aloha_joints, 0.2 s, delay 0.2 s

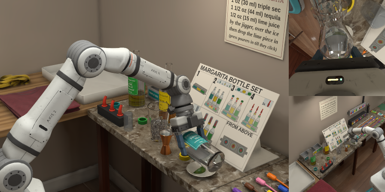R joints -10 36 85 -29 61 102, 676 16 91, 10 -42 -90, 97 23 0, 77. Torso joints 398. Base. Camera 23 -1228 865, 33 86 -38, 93 -36 0
[-0.182, 0.627, 1.479, -0.510, 1.070, 1.777, 0.70, 0.398, 0.000, 0.000, 0.000]

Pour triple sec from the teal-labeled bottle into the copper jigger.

[-0.110, 0.610, 1.397, -0.211, 1.123, 1.527, 0.61, 0.398, 0.000, 0.000, 0.000]
